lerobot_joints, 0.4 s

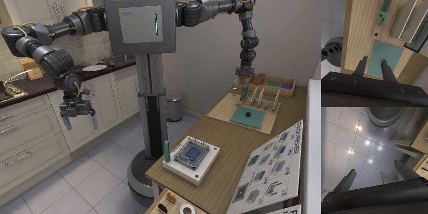R joints 81 36 -102 101 -74 -10 154, 491 -258 1003, 0 0 -100, 0 100 0, 110. L joints 68 120 -146 99 -15 2 31, -71 661 947, 0 0 -100, 54 84 0, 40. Torso joints 930. Base. Camera 1103 129 1413, -88 -5 -47, -3 100 -6
{"right_j1.pos": 80.8, "right_j2.pos": 35.8, "right_j3.pos": -102.4, "right_j4.pos": 100.6, "right_j5.pos": -73.8, "right_j6.pos": -10.5, "right_j7.pos": 154.2, "right_grip.pos": 100, "left_j1.pos": 68.4, "left_j2.pos": 120.5, "left_j3.pos": -146.3, "left_j4.pos": 98.7, "left_j5.pos": -14.5, "left_j6.pos": 2.3, "left_j7.pos": 31.1, "left_grip.pos": 36, "t1.pos": 930.3, "forward.pos": 0.0, "left.pos": 0.0, "turn_left.pos": 0.0}

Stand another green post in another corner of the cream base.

{"right_j1.pos": 80.7, "right_j2.pos": 35.8, "right_j3.pos": -102.5, "right_j4.pos": 100.6, "right_j5.pos": -73.7, "right_j6.pos": -10.6, "right_j7.pos": 154.2, "right_grip.pos": 100, "left_j1.pos": 81.8, "left_j2.pos": 129.3, "left_j3.pos": -147.5, "left_j4.pos": 80.0, "left_j5.pos": -26.9, "left_j6.pos": 14.3, "left_j7.pos": 14.8, "left_grip.pos": 36, "t1.pos": 931.3, "forward.pos": 0.0, "left.pos": 0.0, "turn_left.pos": 0.0}
